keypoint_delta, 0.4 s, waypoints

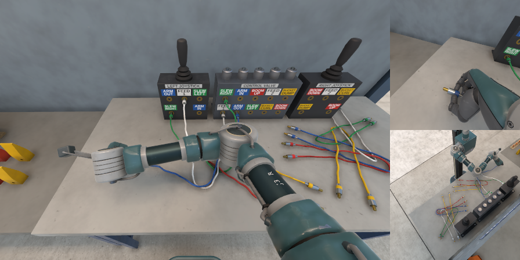R -306 488 287, -47 88 -2, 0 2 100, 2, tips 18 34 106, 18 59 108, 7 44 63, -10 42 56, -22 41 51. Base. Head 0 47. Camera 520, 0 73 68, 100 0 0

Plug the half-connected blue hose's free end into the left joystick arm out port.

R538455519494498525505500515t502513493i503486492m500500500r500500500l500500500 B500500500
